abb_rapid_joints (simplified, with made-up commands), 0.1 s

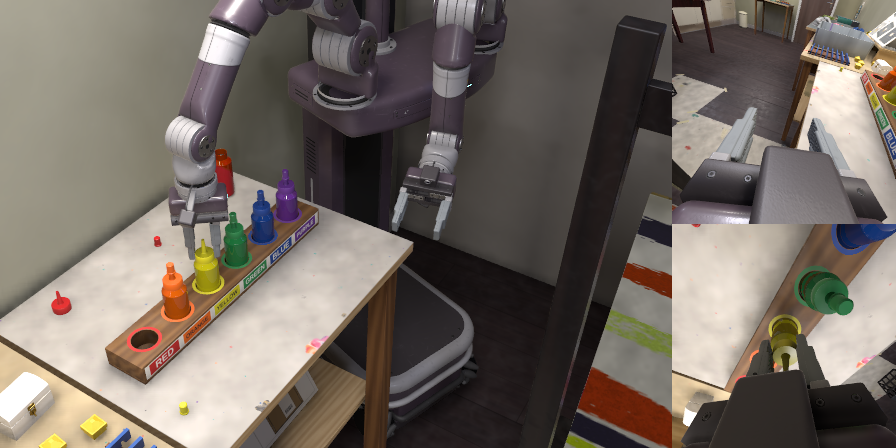R joints 74 30 28 84 0 37 136, 177 -605 115, 0 -2 -100, 49 87 -1, 32. L joints -56 53 28 103 -2 -78 1, 347 -251 95, 51 -81 -27, -84 -54 1, 68. Torso joints 717. Base. Camera 1146 -1083 997, -61 49 -62, 63 78 0
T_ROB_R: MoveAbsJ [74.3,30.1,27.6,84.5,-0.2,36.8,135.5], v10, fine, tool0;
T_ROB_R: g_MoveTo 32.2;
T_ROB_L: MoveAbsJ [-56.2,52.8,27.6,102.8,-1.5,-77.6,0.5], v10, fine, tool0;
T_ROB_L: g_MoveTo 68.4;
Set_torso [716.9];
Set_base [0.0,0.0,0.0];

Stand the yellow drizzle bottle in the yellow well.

T_ROB_R: MoveAbsJ [74.3,30.6,27.7,84.1,-0.2,36.6,135.5], v20, fine, tool0;
T_ROB_R: g_MoveTo 47.2;
T_ROB_L: MoveAbsJ [-56.2,52.9,27.5,102.7,-1.5,-77.5,0.5], v10, fine, tool0;
Set_base [0.0,0.1,0.0];
